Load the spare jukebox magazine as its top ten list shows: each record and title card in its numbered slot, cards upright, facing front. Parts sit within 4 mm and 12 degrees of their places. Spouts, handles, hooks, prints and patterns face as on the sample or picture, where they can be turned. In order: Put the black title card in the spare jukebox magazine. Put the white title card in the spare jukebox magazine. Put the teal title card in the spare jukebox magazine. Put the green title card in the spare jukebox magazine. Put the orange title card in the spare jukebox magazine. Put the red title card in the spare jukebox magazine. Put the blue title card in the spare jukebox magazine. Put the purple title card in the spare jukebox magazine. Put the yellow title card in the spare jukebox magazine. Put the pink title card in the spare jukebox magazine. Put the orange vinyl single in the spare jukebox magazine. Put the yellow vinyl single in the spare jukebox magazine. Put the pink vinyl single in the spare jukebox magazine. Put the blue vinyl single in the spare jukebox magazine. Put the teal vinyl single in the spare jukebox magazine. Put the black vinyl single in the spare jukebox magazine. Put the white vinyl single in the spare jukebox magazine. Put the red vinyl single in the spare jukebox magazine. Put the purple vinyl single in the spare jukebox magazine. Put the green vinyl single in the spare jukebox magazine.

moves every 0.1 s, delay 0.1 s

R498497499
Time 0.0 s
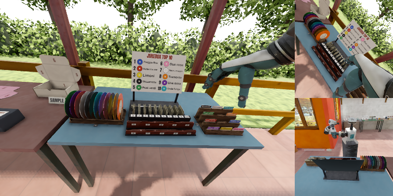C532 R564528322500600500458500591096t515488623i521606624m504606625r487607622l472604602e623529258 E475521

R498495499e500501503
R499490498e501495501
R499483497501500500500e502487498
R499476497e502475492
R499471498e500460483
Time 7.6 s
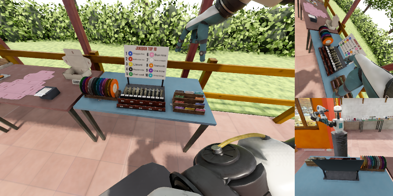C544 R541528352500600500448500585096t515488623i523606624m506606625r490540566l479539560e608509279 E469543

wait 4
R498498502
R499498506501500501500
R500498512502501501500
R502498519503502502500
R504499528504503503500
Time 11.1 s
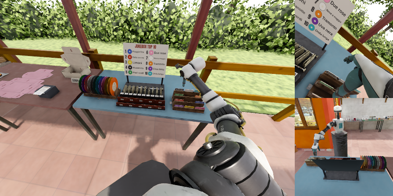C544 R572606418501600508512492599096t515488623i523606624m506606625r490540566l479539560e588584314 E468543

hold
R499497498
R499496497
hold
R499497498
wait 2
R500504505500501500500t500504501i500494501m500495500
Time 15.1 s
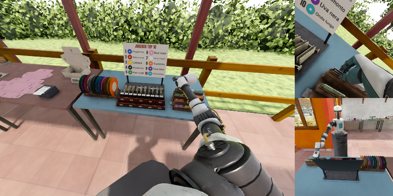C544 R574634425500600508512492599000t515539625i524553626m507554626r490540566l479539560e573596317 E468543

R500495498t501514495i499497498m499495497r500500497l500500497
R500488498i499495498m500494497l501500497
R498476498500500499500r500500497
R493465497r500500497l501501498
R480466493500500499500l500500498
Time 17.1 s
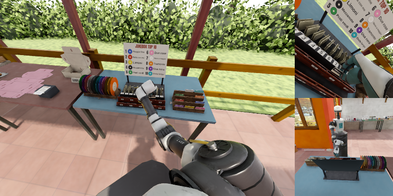C544 R510638406514599507509492599000t515541625i524554625m507554625r490543556l478542551e528616306 E468543

R500501499
hold
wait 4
R500499498501499499500
R499501497502497498500
R499504498
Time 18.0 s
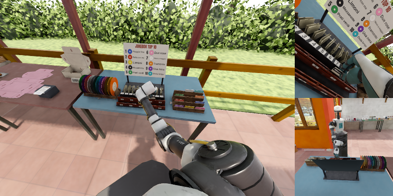C544 R510640406514599507508492599000t515541625i524554625m507554625r490543556l478542551e527616305 E468543

R499505499
R498505500501500501500
R497503499501500503500
R500505499501500508500
R504506498501500512500
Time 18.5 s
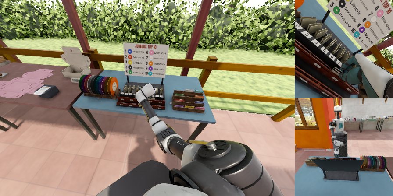C544 R509642406513599510506490599000t515541625i524554625m507554625r490543556l478542551e528617304 E468543

R504504498501500510500
hold
R499498499
hold
hold
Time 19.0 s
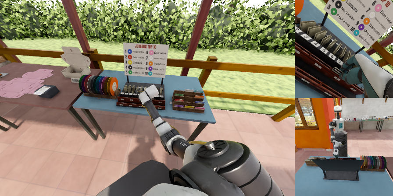C544 R510645406502599510507489599000t515541625i524554625m507554625r490543556l478542551e533619303 E468543

R500498499
hold
R500499499
R501499499
hold
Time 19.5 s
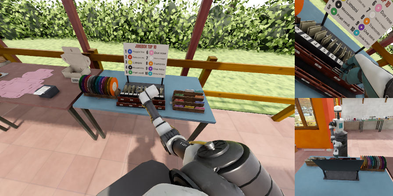C544 R510645406502599510507489599000t515541625i524554625m507554625r490543556l478542551e533619303 E468543

Rt502512496i498494498
R500499499
hold
Rt501509497i499496498m499495498
Rt500503499i500499499m500498499
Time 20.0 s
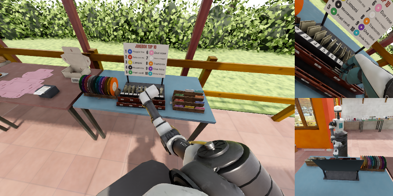C544 R510645406502599510507489599000t516541625i523554625m507554625r490543556l478542551e533619303 E468543

R500500499t500499500i500501500m500501500
Rt500497500i500503500m500503500
Rt500495500i500505500m500505500
Rt500492499i500507500m500506499r500498504l500498504
Rt500494500i500503501m500504500l500499503
Rt500497500i500501500r500498507l501498506
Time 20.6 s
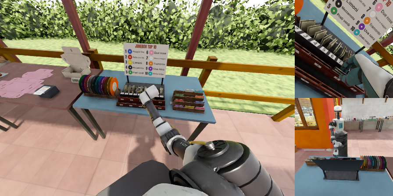C544 R510645406502599510507490599008t515536625i523560625m507559625r490543556l478541551e533619303 E468543

Rr500500504l501500503
Rr500500504l500500503
R499497498l500500502
Rr500500502
Rr500500502
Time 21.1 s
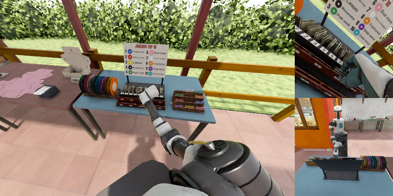C544 R510645406502599510507490599013t515533625i523560625m507561625r490541564l478540557e533619303 E468543

Rl501500501
Rr500499501
Rl500499501
R500494499l500499501
R500485499
R504477500
R512474502
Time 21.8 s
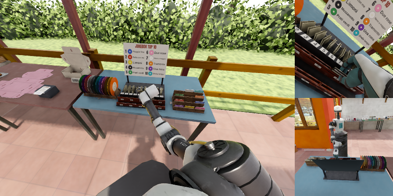C544 R510643406502599510507490599013t515533625i523560625m507561625r490540566l479539560e533618303 E468543

R527477504500501500500
R543482507
R555486509499501500500
R560487510
R560487510499501501500
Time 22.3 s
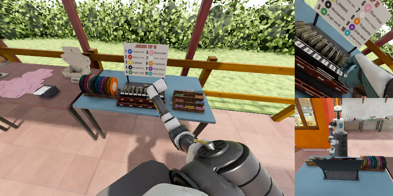C544 R525634409502599510508490599013t515533625i523560625m507561625r490540566l479539560e547615308 E468543

R558487510
R558487510500501500500
R558488510500501500500
R559488510500502500500
R559489510
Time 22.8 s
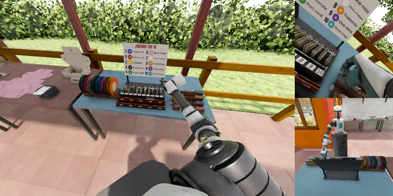C544 R553629414502600509509491599013t515533625i523560625m507561625r490540566l479539560e572603310 E468543

R559491510500501500500
R560492510499501500500
R559494510
R557494510500501500500
R547499508500501500500
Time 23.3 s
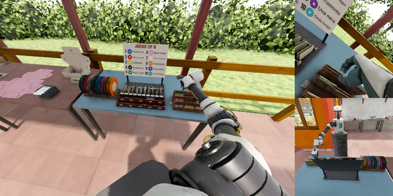C544 R582626420501600507511493599013t515533625i523561625m507561625r490540566l479539560e587589312 E468543

R530505504
R513509500
R503505499
hold
hold
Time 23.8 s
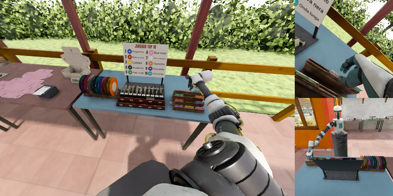C544 R596628423501600507512493599013t515533625i523561625m507561625r490540566l479539560e587586314 E468543

R499498498
hold
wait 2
R499503498
R499509497
R499513497
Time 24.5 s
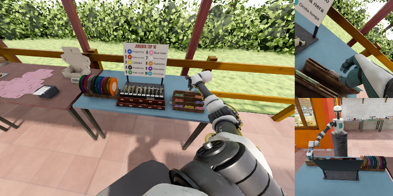C544 R596630423501600507512493599013t515533625i523561625m507561625r490540566l479539560e586586314 E468543

R499511498501501500500t500506500i500496500m500495500
R499507498
Rt500506500i500496501m500494500
R500499498500500500500t500505500i500496501m500494500
Rt500505500i500495500m500495500
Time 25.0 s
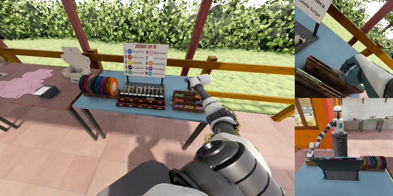C544 R596634423501600508513492599002t515539625i523557626m507555626r490540566l479539560e585588314 E468543

Rt500503499i500497499m500498499
Rt500507497i500497498m499497497r500500499l500500499
Rt501511496i499496498m499495497r500500497l501500497
R499494499t501512495i499495498
R499487498t501511496m500494497r500500497l501501497
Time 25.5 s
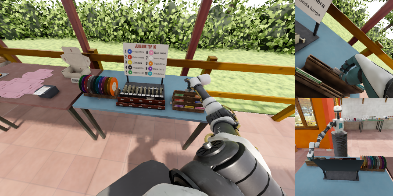C544 R596634422501600508513492599000t515541624i524554625m506553625r490540564l479539558e585588314 E468543

R497476498r500500497l501500497
R494466497r500500497l500500498
R481466495r500500497l500500498
R462478491500499499500
R446492488r500501497l500501498
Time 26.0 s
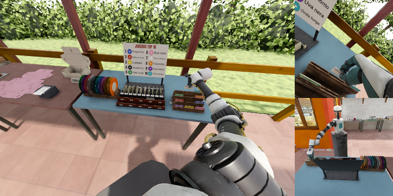C544 R591623422501600508513492599000t516541624i524554625m507553625r490540560l479539554e589584313 E468543

R439499488499499498500
R440499489
R440499489500500498500r500501499l500501499
R441500488
R441501488500500498500
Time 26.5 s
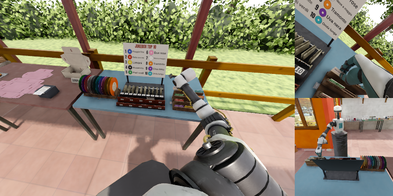C544 R563622416504600508512492599000t516541624i524554625m507553625r490541557l478541552e580595312 E468543

R441502488r499501499l500501499
R441503489499499498500
R441505489
R441506489500499498500
R441506488
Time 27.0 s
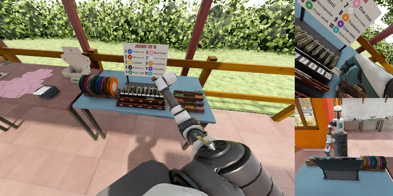C544 R535625411507600507511492599000t516541624i524554625m507553625r490542556l478542551e556608313 E468543

R441506488500499498500
R442505488
R441506488500499498500
R442505488
R441505488500500498500
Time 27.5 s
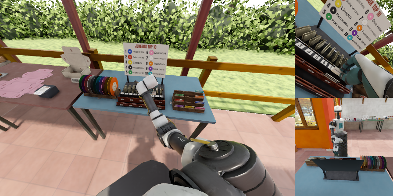C544 R508628406510599507510492599000t516541624i524554625m507553625r490542556l478542551e528613309 E468543

R441505488
R441505488500500498500
R442505489500499499500
R442505489500499499500
R449514490500499499500
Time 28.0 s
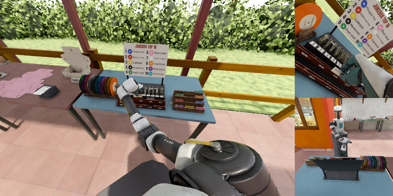C544 R480631401512599507509492599000t516541624i524554625m507553625r490542556l478542551e505610304 E468543

R461528491
R478535494
R491530497
R498518499
hold
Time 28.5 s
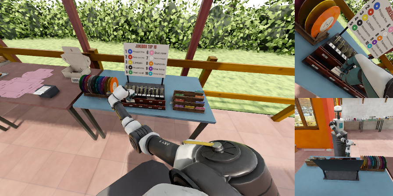C544 R466644399513599507508492599000t516541624i524554625m507553625r490542556l478542551e497607301 E468543

R500501498
hold
hold
hold
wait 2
R501499499502498498500
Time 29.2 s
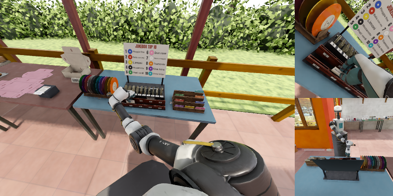C544 R466646398513599507508492599000t516541624i524554625m507553625r490542556l478542551e497607301 E468543

R501501499503496497500
R500504499
R499505499
R498504500500500501500
R498503500500500503500
